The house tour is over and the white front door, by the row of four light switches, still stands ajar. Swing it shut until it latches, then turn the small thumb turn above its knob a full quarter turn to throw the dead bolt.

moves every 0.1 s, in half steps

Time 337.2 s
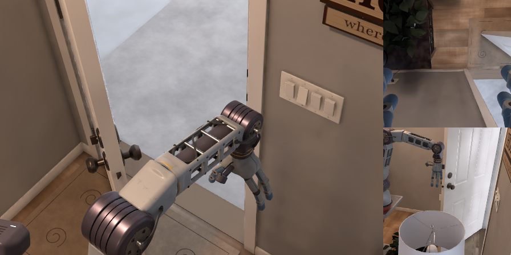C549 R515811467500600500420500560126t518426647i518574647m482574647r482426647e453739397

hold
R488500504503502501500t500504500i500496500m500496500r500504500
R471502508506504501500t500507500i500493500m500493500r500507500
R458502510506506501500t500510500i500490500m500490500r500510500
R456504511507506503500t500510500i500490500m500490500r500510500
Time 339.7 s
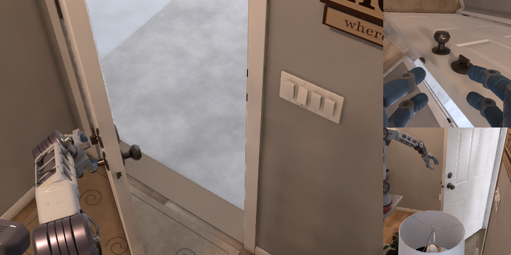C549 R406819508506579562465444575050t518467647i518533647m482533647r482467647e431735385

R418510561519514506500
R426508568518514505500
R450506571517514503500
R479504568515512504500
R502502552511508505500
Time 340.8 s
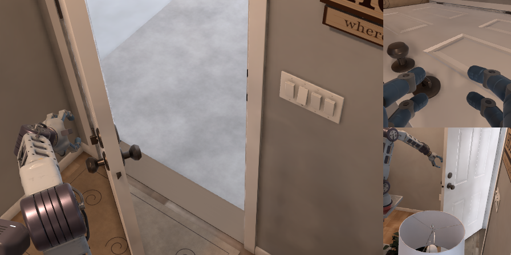C549 R394821529512568573477431568050t518467647i518533647m482533647r482467647e421740405

B518500500
B530500500
B534500500
B525500500
hold
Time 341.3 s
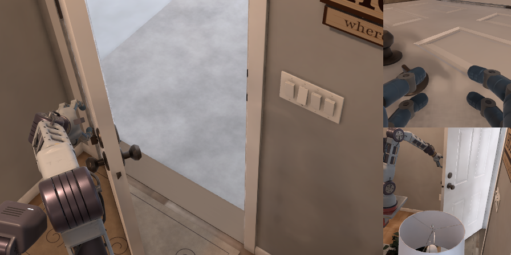C549 R402821540512568573477431568050t518467647i518533647m482533647r482467647e429740415

hold
hold
hold
hold
hold
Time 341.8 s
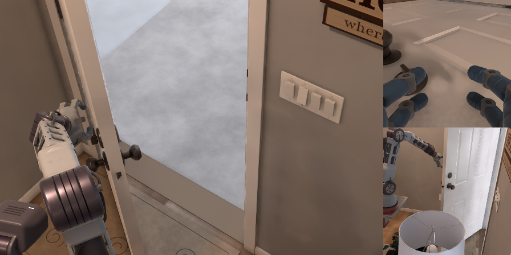C549 R402821539512568573477431568050t518467647i518533647m482533647r482467647e429740415

R511500495
R523500491
R538500491501500497500
R547502497500500493500
R555500508501500487500
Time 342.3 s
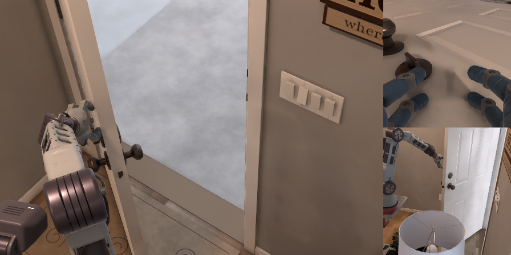C549 R410821538514567573475431568050t518467647i518533647m482533647r482468646e431739413

R569500518501498480500
R580500527501498473500
R586500533503498469500
R593502540503498466500
R596502543503498466500
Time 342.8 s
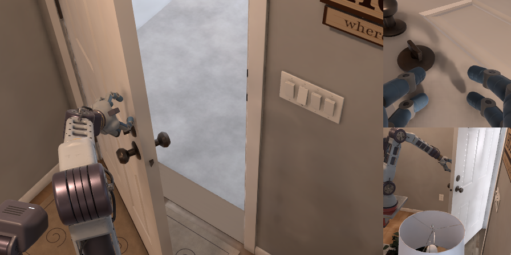C549 R433821547529560574456439566050t518467647i518533647m482533647r482467646e434740418

R595502546503498466500
R595500549503498466500
R591502551503498466500
R591502554503500469500
R589502555503500469500
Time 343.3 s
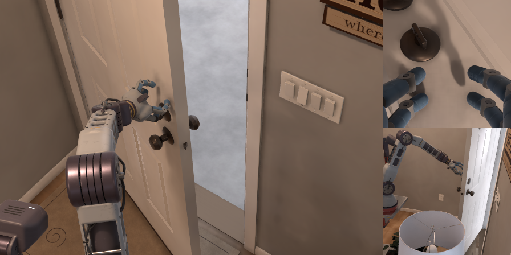C549 R459821561544547576439454564050t518467647i518533647m482533647r482467646e437745430

R587502559503498466500
R587502562503498466500
R585502563504498468500
R583502564504498468500
R581504568503498469500
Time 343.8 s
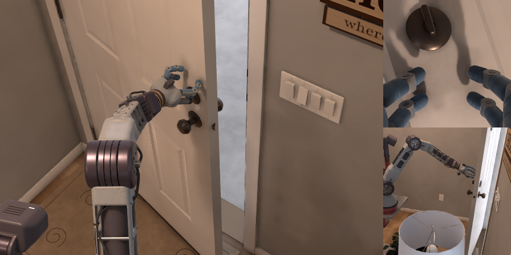C549 R482821578555530578426473562050t518467647i518533647m482533647r482467646e444754446

R578504570503498469500
R576502571503498469500
R571502570503498469500
R564502568504498471500
R554502560503498476500
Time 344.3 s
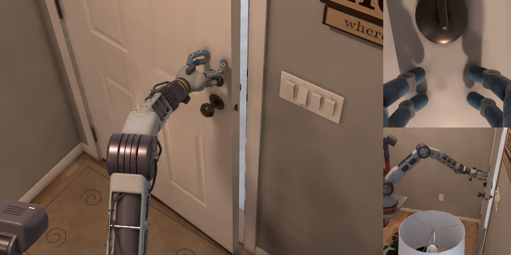C549 R501821597560513579421494561050t518467647i518533647m482533647r482467647e452769462

R548502552502498479500
R539500546503498486500
R533502540503498493500
R524500532501500497500
R518500526
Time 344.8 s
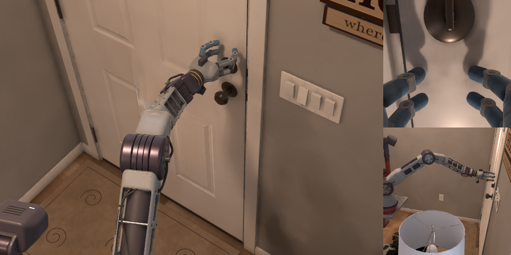C549 R511821608560507580420500560050t518467647i518533647m482533647r482467647e457781471

R515500521
R516500520
R515500519
R513498515
R514498513
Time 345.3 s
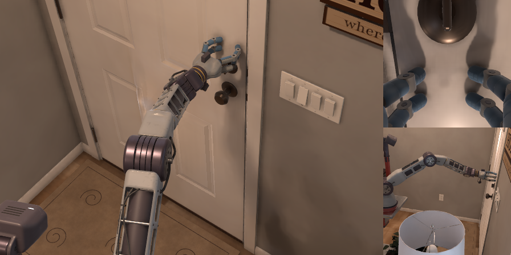C549 R513821611560507580420500560050t518467647i518533647m482531646r482465646e459786474

Rm500502501r500502501
R512498511m500503502
Rm500503502
R511498509t500502500i500498500m500501502r500501502
R508502502t500506499i500494499m500497501r500504501
R499506491498500501500t500505500i500494500m500496501r500508501
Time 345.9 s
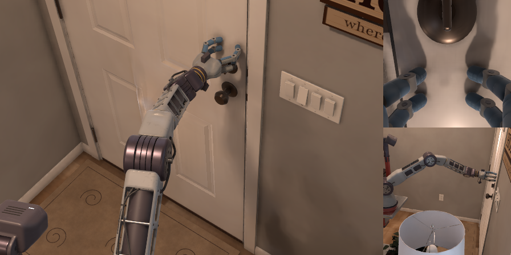C549 R513821611560506580420500560048t518468647i518532647m482531646r482465646e459785474

R483522473500500500500t500505500i500495500r500511501
R468540457503500498500t500504500i500495500m500495500r500505500
R466558458505500497500t500505500i500495500m500495500r500505500
R474574469507500495500t500501500i500499500m500499500r500501500
R489570491t500508498i500489497m500489497r500513497
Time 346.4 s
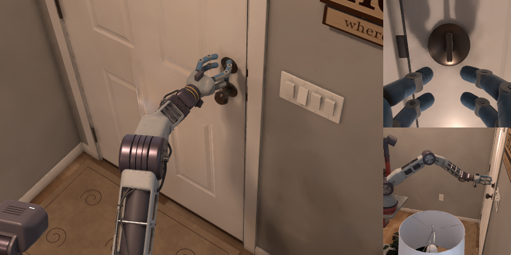C549 R507833602560502580420500560031t518476647i518524647m482525646r482475647e456783473

R505558511503500498500t500501500i500499500m500499500r500501500
R515536521t500504499i500494498m500494499r500506498
R519522524t500498501i500504501m500503501r500496501
R516510520t500498501m500502501
R513506518
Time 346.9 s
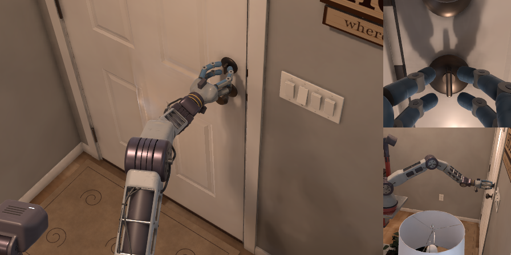C549 R509842607560500580420500560025t518479646i518520646m482520646r482480646e458793478

hold
R502500503
hold
hold
Rt500502500i500499500m500499500r500501500
R499500503t500505500i500496500m500495500r500504500
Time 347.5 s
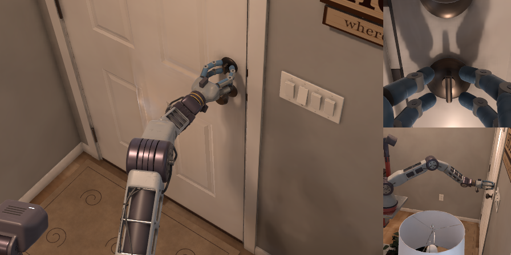C549 R510843608560500580420500560028t518478647i518522646m482522646r482478646e459794479

Rt500505500
Rt500505500i500496500m500495500r500504500
Rt500505500i500496500m500495500r500504500
Rt500505500i500496500m500495500r500504500
Rt500505500i500496500m500495500r500504500
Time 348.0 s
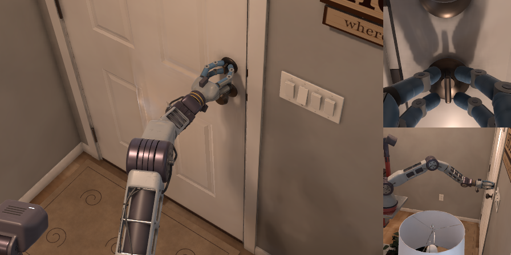C549 R510843609560500580420500560014t518486647i518516646m482515647r482484646e459794479

Rt500505500i500496500m500495500r500504500
Rt500505500i500496500m500495500r500504500
Rt500505500i500496500m500499500r500505500
Rt500500499i500496500r500505500
Ri500500501m500500499r500505500
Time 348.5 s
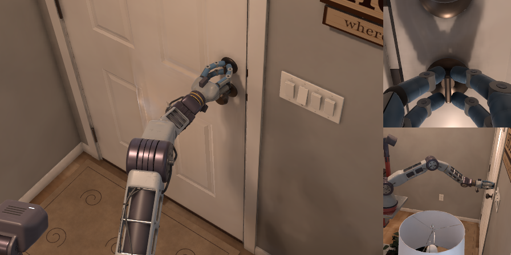C549 R510843609560500580420500560005t518491648i518512647m482512647r482489646e458794479

R501500502501500502500r500502500
R501500502507500510500t500509497i500491496m500490496r500508496
R500500500516500523500t500515494i500481491m500480492r500517491
R500500500531500542500t500519491i500476487m500474487r500523487
R500500500544500557500m500474487
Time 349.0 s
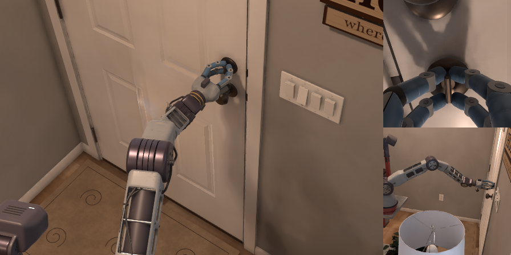C549 R511843609560500580422479559002t518492646i518510646m482511646r482492646e459794479

R500500500553500570500
R500500500558500577500
R500500500560500580500
R500498500560500580500
R500498500556500573500
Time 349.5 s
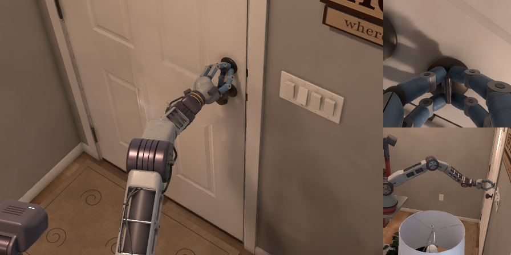C549 R510843609560500580463411528002t518492646i518510646m482510646r482492646e459795479

R500498500549500568500
R500498500539500553500
R502498499528500537500
R502498499515500519500
hold
